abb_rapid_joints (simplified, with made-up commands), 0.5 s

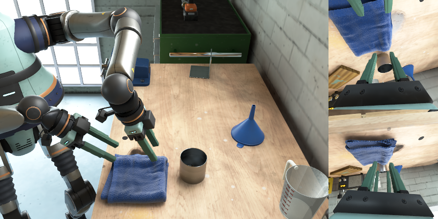R joints 77 10 -82 89 -119 51 -142, 498 158 91, 36 64 -68, -75 63 20, 35. L joints 106 23 -114 68 92 -90 89, 567 246 97, 8 35 -93, -74 65 18, 38. Torso joints 337. Camera 1048 -87 652, -64 49 -58, 60 80 0
T_ROB_R: MoveAbsJ [77.0,9.7,-81.6,89.1,-119.1,50.9,-141.8], v10, fine, tool0;
T_ROB_R: g_MoveTo 35.5;
T_ROB_L: MoveAbsJ [106.1,23.1,-114.3,67.8,91.8,-89.5,88.7], v10, fine, tool0;
T_ROB_L: g_MoveTo 38.0;
Set_torso [337.2];

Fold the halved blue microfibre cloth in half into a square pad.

T_ROB_R: MoveAbsJ [81.4,8.8,-84.6,94.1,-125.2,58.3,-138.1], v40, fine, tool0;
T_ROB_R: g_MoveTo 40.5;
T_ROB_L: MoveAbsJ [112.6,33.4,-114.4,84.8,87.6,-81.7,94.8], v150, fine, tool0;
T_ROB_L: g_MoveTo 38.5;
Set_torso [336.4];
